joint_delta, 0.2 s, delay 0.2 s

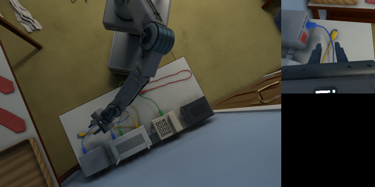R joints -34 59 -44 95 -41 8 -80, 732 -76 938, 56 -53 -64, -69 -73 1, 33. Torso joints 572. Camera 629 155 1938, -12 -2 -99, -15 99 0

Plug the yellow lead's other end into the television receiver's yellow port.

R612545596323574722492500
